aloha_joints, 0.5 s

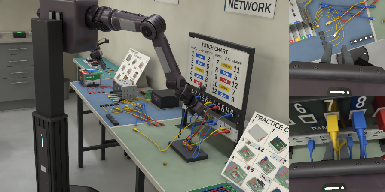R joints 52 95 -122 82 20 -7 113, 331 -690 160, 62 -33 -71, -47 -88 0, 13. L joints 55 46 -74 133 -74 -37 112, 350 48 287, 28 -32 -90, -77 -64 -1, 23. Torso joints 926. Base. Camera -1177 -1419 805, 76 57 -31, 61 -79 4
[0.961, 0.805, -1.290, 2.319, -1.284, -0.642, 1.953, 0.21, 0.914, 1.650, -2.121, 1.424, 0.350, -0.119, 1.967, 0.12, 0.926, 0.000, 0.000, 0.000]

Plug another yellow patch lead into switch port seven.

[0.962, 0.801, -1.290, 2.310, -1.284, -0.639, 1.950, 0.21, 0.914, 1.614, -2.116, 1.373, 0.370, -0.118, 1.986, 0.00, 0.926, 0.000, 0.000, 0.000]
